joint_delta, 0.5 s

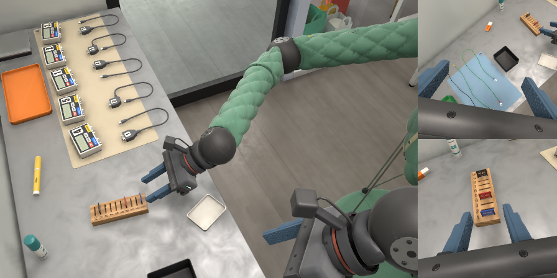R joints 72 -6 -77 86 -155 68 56, 781 446 64, 68 49 -55, 59 -81 0, 46. L joints 70 115 -38 127 -86 74 7, 471 655 372, 66 17 -73, -9 -95 -30, 110. Torso joints 491. Camera 473 851 892, 21 -57 -79, -94 -35 0

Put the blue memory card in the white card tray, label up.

R503493478470504471514492
